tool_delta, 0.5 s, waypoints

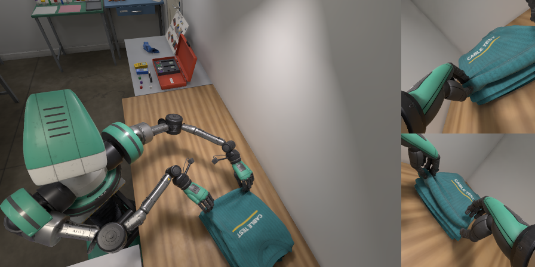R 57 978 448, 27 95 -16, 81 -31 -50, 41, tips 15 19 125, 21 75 126, 4 75 126, -12 76 121, -28 77 109. L 249 1007 547, 19 94 -28, -49 34 81, 2, tips 17 -43 123, 19 -61 126, 4 -59 126, -12 -53 122, -28 -55 109. Base. Camera 1100, 3 74 67, 100 -4 0

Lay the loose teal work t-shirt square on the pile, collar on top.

R478513452506501496504t500498500i500502500m500502500r500502500l500502500 L500500500500500500498t503471483i501521492m501511495r500501500 B500500500
